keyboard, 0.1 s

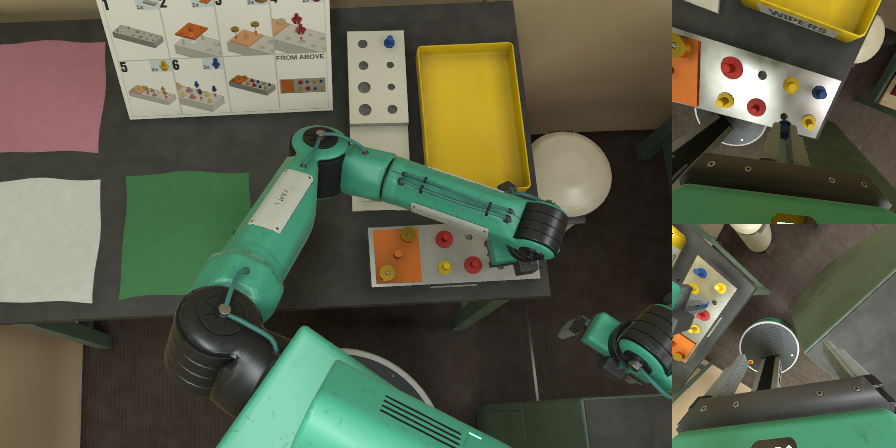R 413 1127 91, 0 100 0, 82 0 -57, 110. L 315 1267 272, 0 100 0, 99 0 16, 12. Base. Camera 2221, 0 97 26, 100 0 0

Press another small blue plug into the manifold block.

L> f3 x12
